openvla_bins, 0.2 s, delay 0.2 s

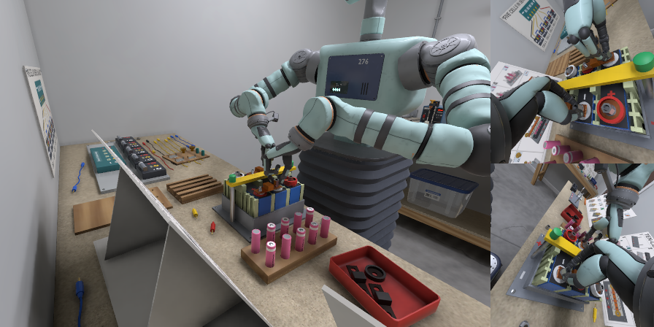R 64 2 745, -2 94 35, 28 34 -90, 1, tips 11 30 104, 14 50 105, 5 37 57. L 81 43 636, -1 94 33, 97 9 -22, 1, tips 13 -29 104, 13 -49 105, 6 -37 59. Base. Camera 378, 2 -94 -34

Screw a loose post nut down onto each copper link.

128 128 129 127 190 151 0 128 125 129 127 131 129 128 128 127 127 127 128 127 210 158 0 128 128 128 128 128 128 128 128 128 128 128 128
